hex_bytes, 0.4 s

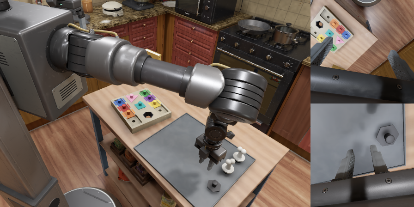R 220 739 524, 0 100 0, 62 0 -78, 32. L -326 342 858, 0 100 0, -92 0 38, 110. Base. Camera 832, 2 64 77, 100 -2 0

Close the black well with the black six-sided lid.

7D7AA08BE8047F67E2B5B800800800800800800000800800800
